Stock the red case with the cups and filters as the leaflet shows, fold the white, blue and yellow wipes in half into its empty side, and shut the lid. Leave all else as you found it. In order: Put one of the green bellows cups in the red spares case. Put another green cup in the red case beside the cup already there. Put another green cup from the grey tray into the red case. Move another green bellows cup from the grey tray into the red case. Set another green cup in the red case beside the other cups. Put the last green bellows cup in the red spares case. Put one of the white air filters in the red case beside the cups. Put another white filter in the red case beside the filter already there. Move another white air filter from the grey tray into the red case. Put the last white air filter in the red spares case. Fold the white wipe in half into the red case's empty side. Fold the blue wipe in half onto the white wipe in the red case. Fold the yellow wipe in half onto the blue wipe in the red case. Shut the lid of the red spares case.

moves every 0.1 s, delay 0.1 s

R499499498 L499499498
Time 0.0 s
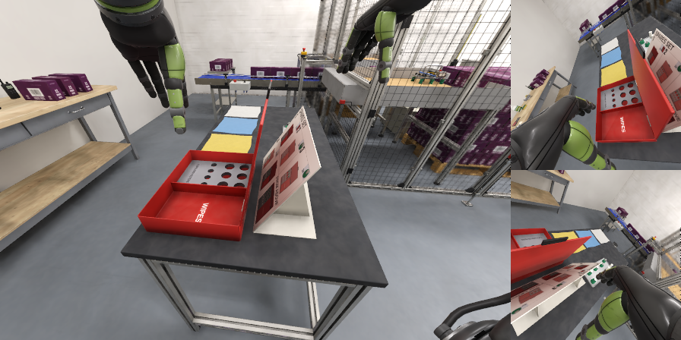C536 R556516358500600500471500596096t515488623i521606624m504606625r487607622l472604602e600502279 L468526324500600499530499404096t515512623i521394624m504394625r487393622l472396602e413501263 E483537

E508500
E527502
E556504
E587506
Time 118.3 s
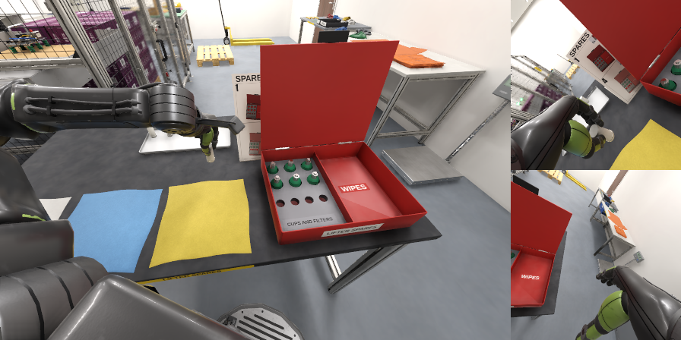C545 R623512299500600500534500594096t515488623i521606624m504606625r487607622l472604602e611499210 L469582349488598513487511401014t515469624i524442625m505437625r490457556l478458551e394532305 E520546

L537500468499502500500
L539500470
L540499473500502500500e548478520
L541499476500503500500e551479517
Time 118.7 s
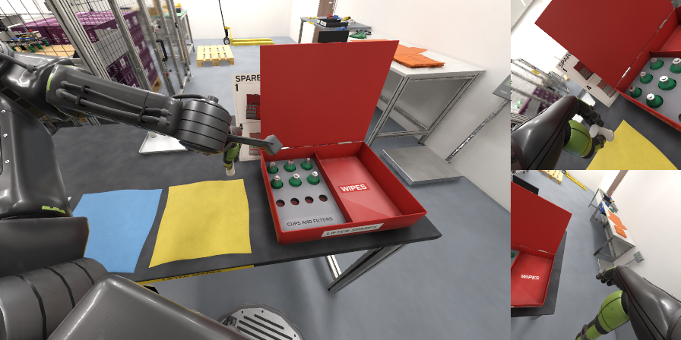C545 R623512299500600500534500594096t515488623i521606624m504606625r487607622l472604602e611499210 L485582335488598513485511402014t515469624i524442625m505437625r490457556l478458551e410524315 E520546

L543500479e553483515
L544502482499502499500e554489512
L545504485499503499500e553494509
L541509488e549500507
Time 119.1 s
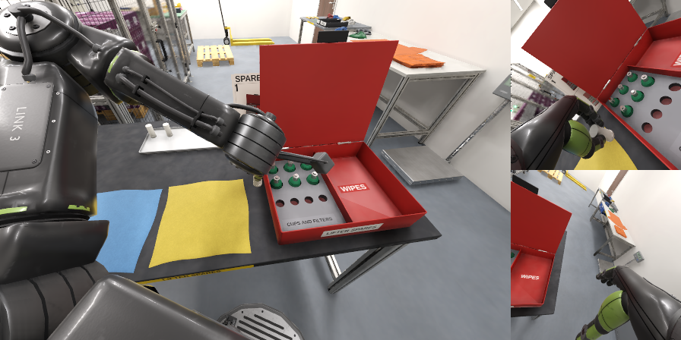C545 R623513299500600500534500594096t515488623i521606624m504606625r487607622l472604602e611499210 L504583327488598513481510402014t515469624i524442625m505437625r490457556l478458551e433517321 E520546

L535519493500502500500e544508507
L524526497e534514507
L511530500500501499500e520517507
L503528502
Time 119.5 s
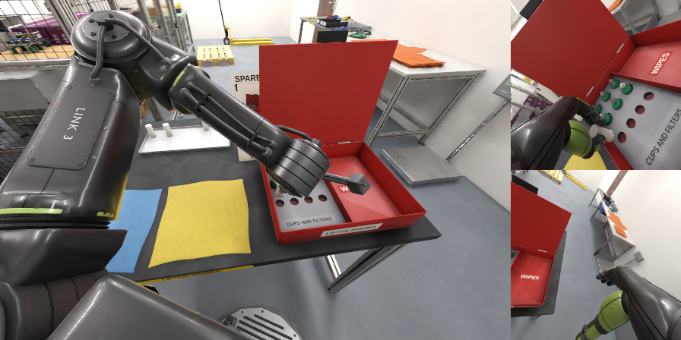C545 R623513299500600500534500594096t515488623i521606624m504606625r487607622l472604602e610499210 L517592325488598513479510403014t515469624i524442625m505437625r490457556l478458551e452519324 E520546

L499522502
L498513501
L499505500
hold
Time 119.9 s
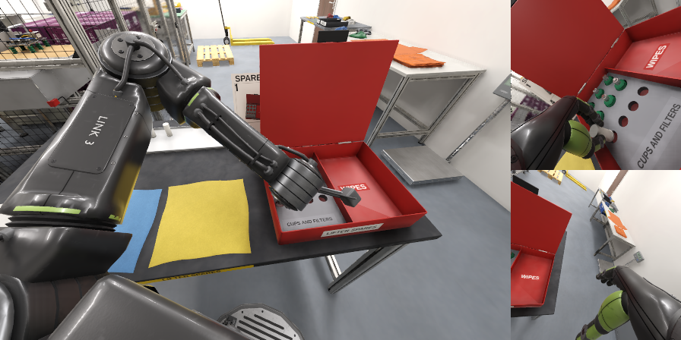C545 R623512299500600500534500594096t515488623i521606624m504606625r487607622l472604602e611499210 L518600326489598513479510403014t515469624i524442625m505437625r490457556l478458551e455525326 E520546

L499499499
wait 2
Lm500507497
L497499500
hold
